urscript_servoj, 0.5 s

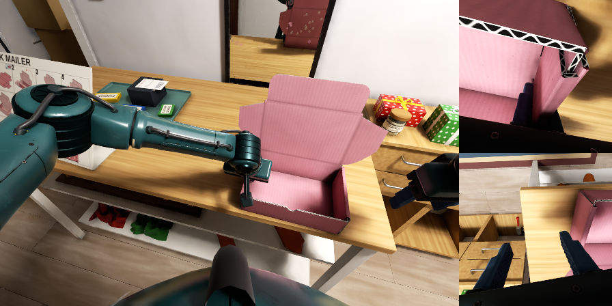R joints 74 92 -75 136 77 -82 49, 337 -361 952, 24 -8 -97, 8 100 -6, 65. L joints 86 6 -111 88 59 -60 79, 500 -56 829, 43 -13 -90, 28 96 -1, 9. Torso joints 382. Base. Head 0 45. Camera 110 0 1312, 71 0 -71, 0 -100 0
servoj([1.2835, 1.6121, -1.3030, 2.3795, 1.3391, -1.4301, 0.8567]) # right
rq_move(103) # right
servoj([1.5026, 0.1083, -1.9457, 1.5335, 1.0241, -1.0438, 1.3840]) # left
rq_move(234) # left
set_torso([0.382])
set_base([0.000, 0.000, 0.0000])
set_head([0.0023, 0.7834])

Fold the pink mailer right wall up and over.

servoj([1.3452, 1.9759, -1.3485, 2.1082, 1.6501, -1.3260, -0.0414]) # right
rq_move(77) # right
servoj([1.4707, -0.0437, -1.9058, 1.3462, 1.0798, -1.0699, 1.3397]) # left
rq_move(199) # left
set_base([0.000, 0.000, -0.0001])
set_head([0.0046, 0.7827])
